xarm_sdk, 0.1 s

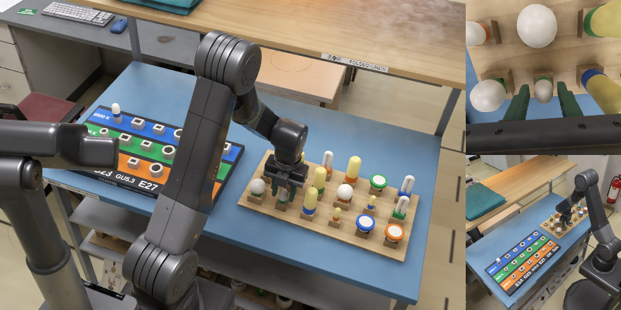R 497 -143 920, 0 0 -100, -5 -100 0, 40. Base. Camera -411 -335 1997, 66 25 -71, 36 -93 1
arm.set_servo_cartesian([496.9, -143.3, 920.2, -180.0, 0.1, -2.6])
arm.set_gripper_position(308)
base.move(0.0, 0.0, 0.0)

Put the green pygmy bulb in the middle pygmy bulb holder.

arm.set_servo_cartesian([496.5, -143.1, 913.5, -179.9, 0.2, -2.6])
arm.set_gripper_position(0)
base.move(0.0, -0.1, 0.0)
